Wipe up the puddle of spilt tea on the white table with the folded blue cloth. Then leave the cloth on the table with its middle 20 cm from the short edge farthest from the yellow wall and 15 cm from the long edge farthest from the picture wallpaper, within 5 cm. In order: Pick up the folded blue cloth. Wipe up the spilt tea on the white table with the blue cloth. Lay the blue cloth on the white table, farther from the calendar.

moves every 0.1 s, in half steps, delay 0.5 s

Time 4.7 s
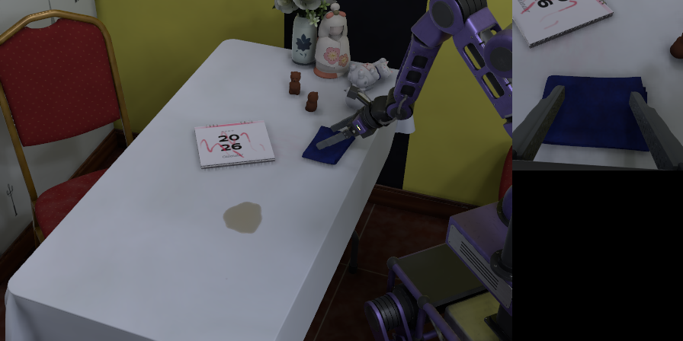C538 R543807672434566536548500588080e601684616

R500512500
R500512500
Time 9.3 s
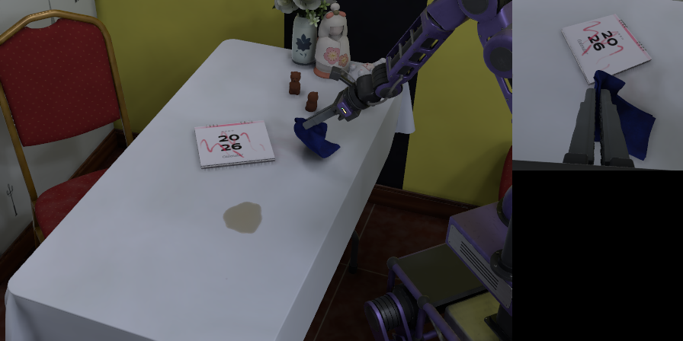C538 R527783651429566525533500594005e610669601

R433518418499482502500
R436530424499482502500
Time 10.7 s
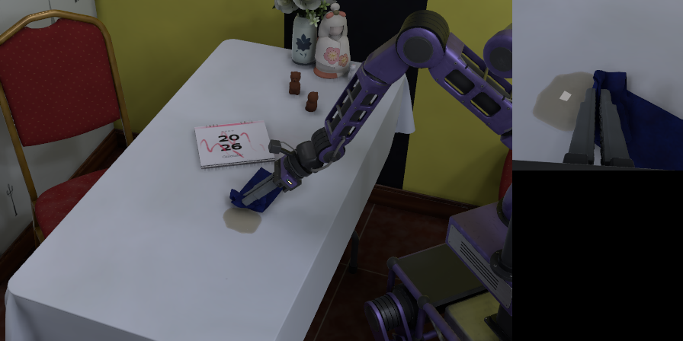C538 R490808608424565500501501600005e580689592

hold
R501502498
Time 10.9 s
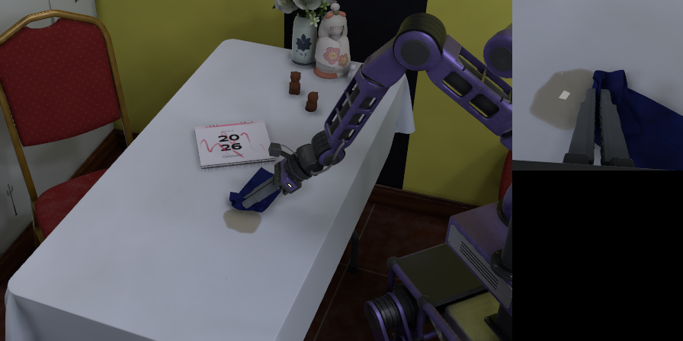C538 R490809608424565501501501600005e579691592

R501504485500498500500
R501506470500494500500
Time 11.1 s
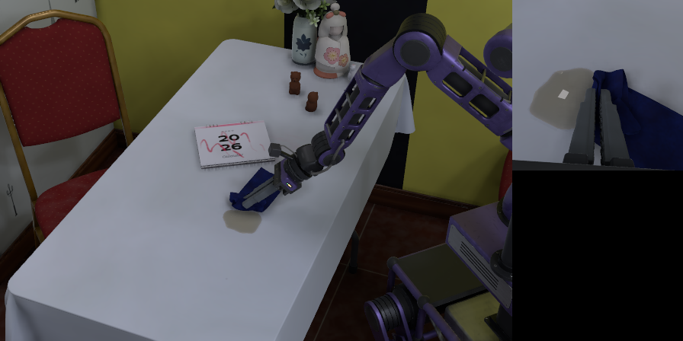C538 R490809608424565501501500600005e579691592

R501506452500492500500
R502506439498490499500
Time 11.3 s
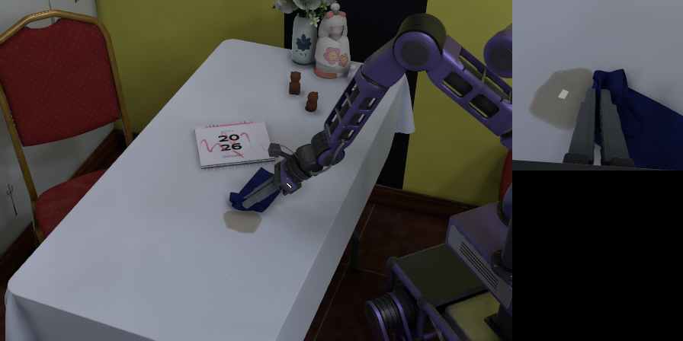C538 R490809608424566501501500600005e579691592

R502504435498488499500
R503504433501488498500
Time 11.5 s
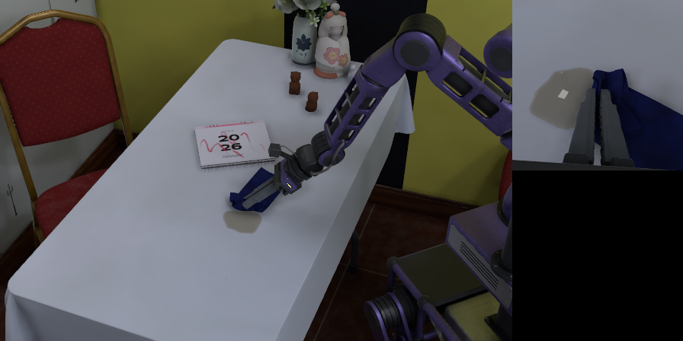C538 R490809608424566501501500600005e579691591

R501504432501488498500
R500504434498488499500
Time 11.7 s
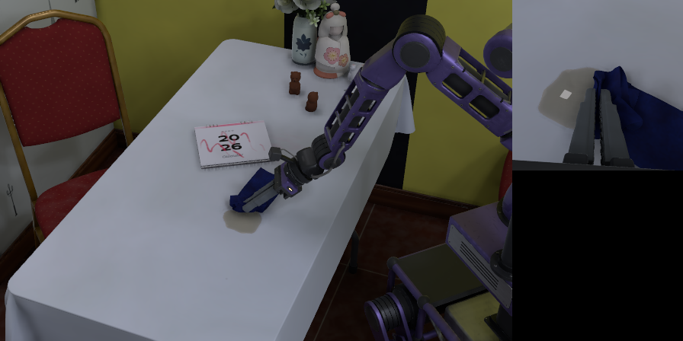C538 R490810604424565499499500600005e578691590

R491504438498488499500
R481504447500490500500
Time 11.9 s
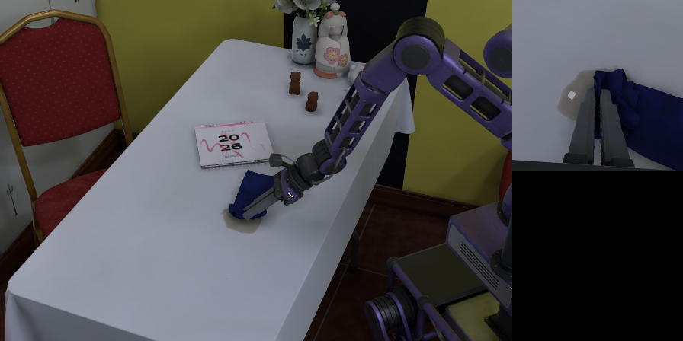C538 R490810597425565496495500600005e577691588

R465504466500492500500
R453504491499498502500
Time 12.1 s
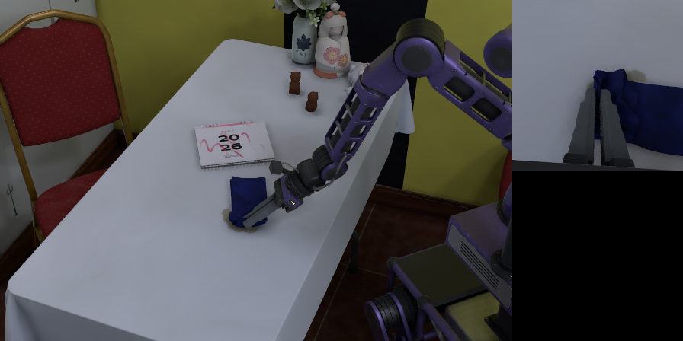C538 R490811590425566493491500600005e577690585

R459504523497504501500
R470504550499508502500
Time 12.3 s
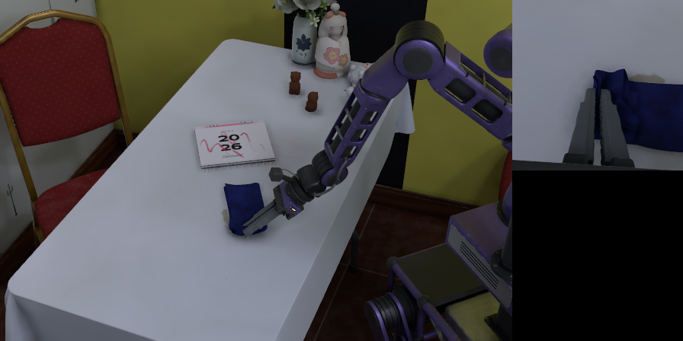C538 R490811584425566490487500599005e577690582

R483502574499510502500
R493502581500512500500
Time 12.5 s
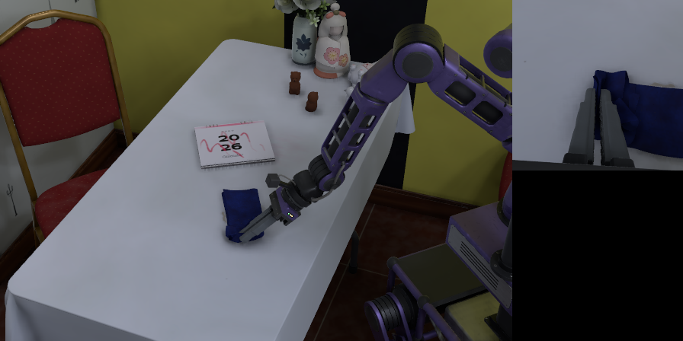C538 R488811579426566488484500599005e576691580

R496504589500516500500
R496504589502516501500
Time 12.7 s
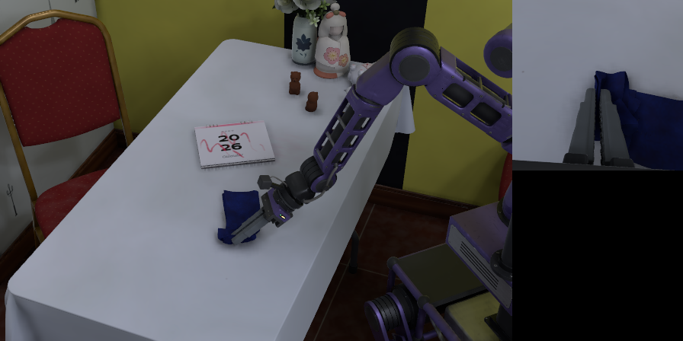C538 R483811578425565487483500599005e574693580

R497504591502514501500
R499506592500514500500
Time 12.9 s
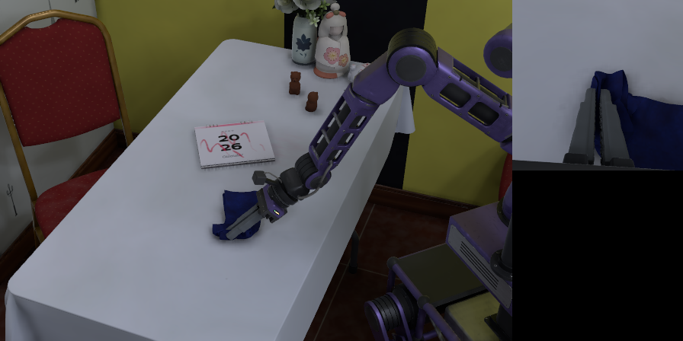C538 R480811584425565489486500599005e574694583

R500506590500516500500
R500506589501514498500
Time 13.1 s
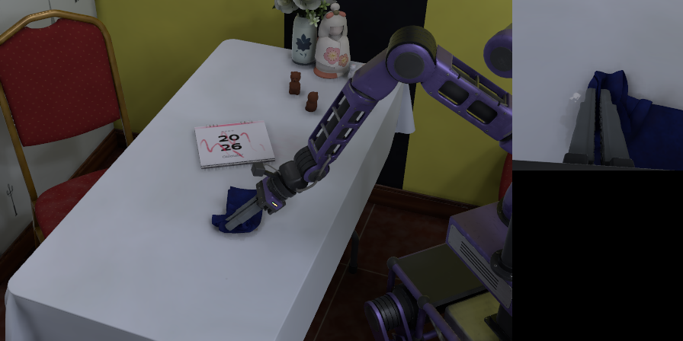C538 R480811593424565492491501600005e574695587

R507506574501512498500
R516506556501510498500
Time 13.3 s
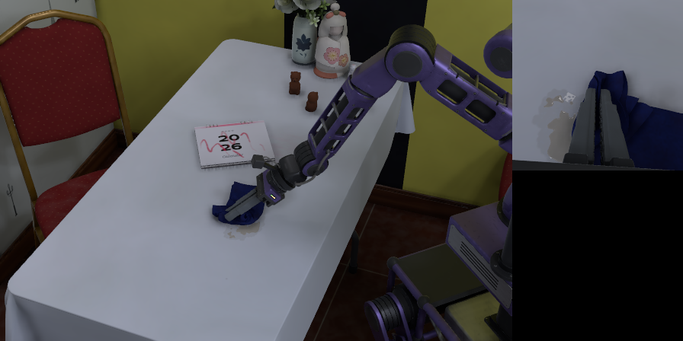C538 R479811601423564497496500600005e574696589

R523506526
R529506500501502498500
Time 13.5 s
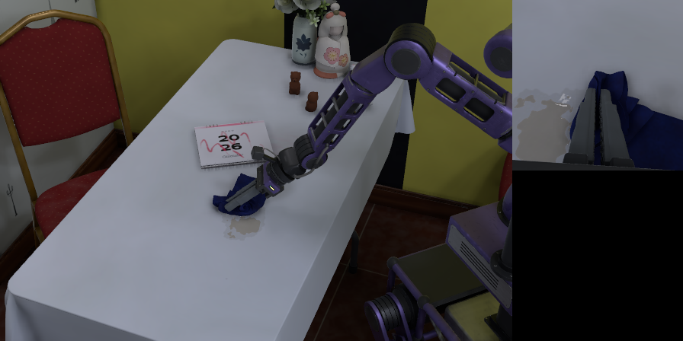C538 R479811610423564500501501600005e575697594

R522506462501496498500
R514506433500490496500
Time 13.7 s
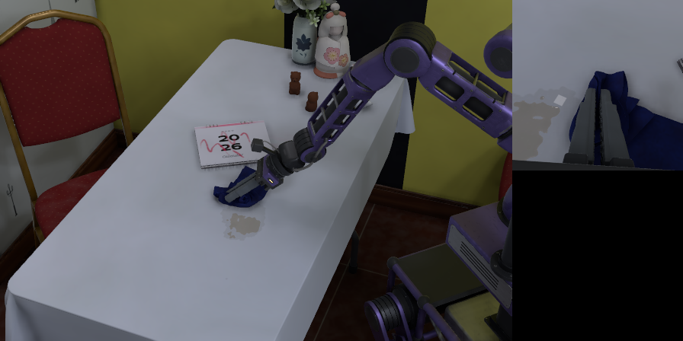C538 R479811618423564503505501600005e575698597

R505506418500488496500
R503506418499486497500
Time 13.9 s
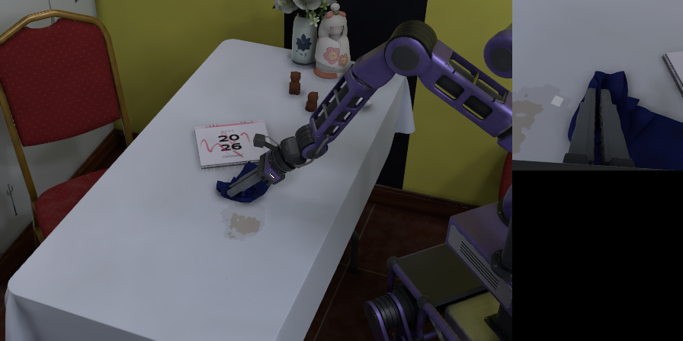C538 R481811622423564505508501600005e576698599

R503506413499486497500
R503506413499486497500
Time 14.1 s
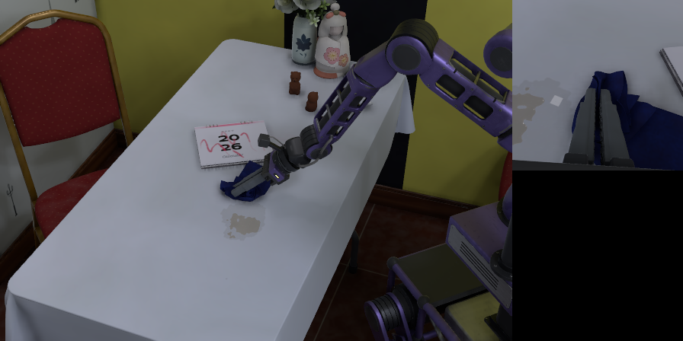C538 R484811621423564506507500600005e577697598

R503506413499484497500
R502506415498484499500
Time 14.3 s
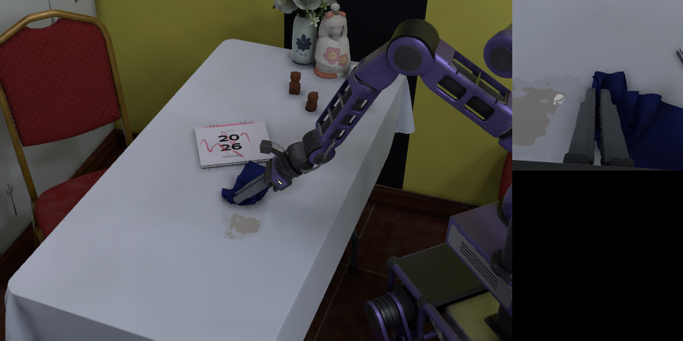C538 R484811613424564503504500600005e576696595

R502506419498486499500
R504506427499488497500
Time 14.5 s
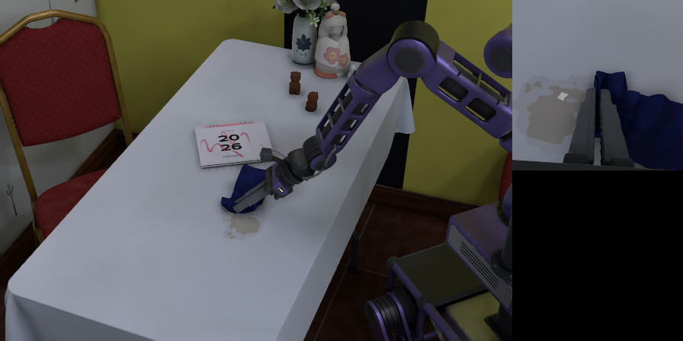C538 R485811605424565499499500600005e576695591

R502506439499488497500
R502506453499490497500
